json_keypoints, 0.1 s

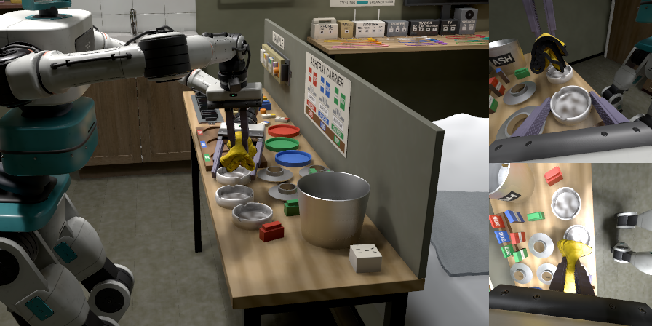R 500 -15 122, 8 6 -99, -99 16 -7, 17. L 488 80 20, -21 -84 -50, -97 25 0, 96. Base. Camera 435 -1337 606, 5 93 -36, 100 -6 0
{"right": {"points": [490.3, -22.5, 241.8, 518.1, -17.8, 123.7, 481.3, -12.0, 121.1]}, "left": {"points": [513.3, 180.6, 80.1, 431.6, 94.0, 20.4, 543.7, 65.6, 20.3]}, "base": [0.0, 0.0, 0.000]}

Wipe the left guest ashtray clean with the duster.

{"right": {"points": [480.7, 25.8, 238.7, 506.8, 32.2, 120.8, 478.3, 38.6, 118.5]}, "left": {"points": [513.3, 180.4, 80.0, 436.3, 92.6, 20.3, 539.0, 66.6, 20.0]}, "base": [0.2, 0.1, 0.000]}
